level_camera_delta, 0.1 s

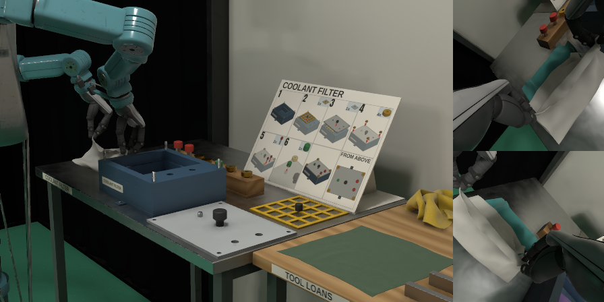R -287 433 1758, -23 95 -23, 69 32 65, 0, tips 15 42 122, 21 55 124, 5 55 124. L -410 424 1930, -29 95 -16, -83 -33 -46, 0, tips 13 -42 124, 17 -51 126, 5 -48 125. Base. Camera 511, 0 24 97, 100 0 0

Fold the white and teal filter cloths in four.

R515507513497500505501t502510496i500493497m500498499 L520514515497499505500t504482493i502514495m500504498 B500500500
